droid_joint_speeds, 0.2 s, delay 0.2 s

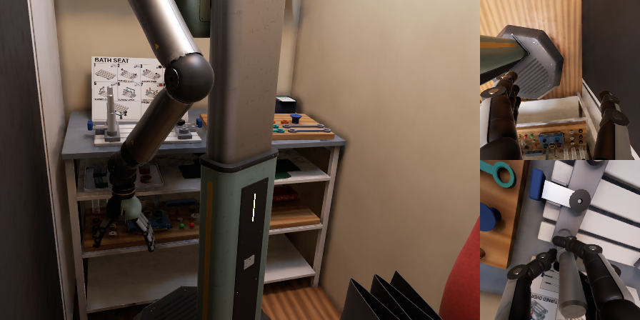R joints 70 50 -96 90 -69 -13 47, 501 -316 914, 0 -1 -100, 15 99 -1, 25, tips 0 -12 143, 23 -2 143, 0 31 146, -23 -6 140. L joints -49 1 0 97 0 -48 -131, 75 250 671, 0 2 -100, 66 75 2, 126, tips 0 76 145, 23 -74 147, 0 -74 147, -23 -74 147. Torso joints 902. Base. Camera -772 791 1301, 60 -72 -35, -75 -65 6

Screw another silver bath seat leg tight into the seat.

[0.07, 0.02, -0.10, 0.06, 0.04, 0.01, 0.67, 0.92, 0.000, 0.000, 0.000, 0.000, 0.000, 0.000, 0.000, 0.000, 0.000, 0.000, 0.000, 0.000, -0.01, 0.00, 0.00, 0.02, 0.00, -0.01, 0.00, 0.00, 0.000, 0.000, 0.000, 0.000, 0.000, 0.000, 0.000, 0.000, 0.000, 0.000, 0.000, 0.000, -0.006, 0.000, 0.000, 0.00]
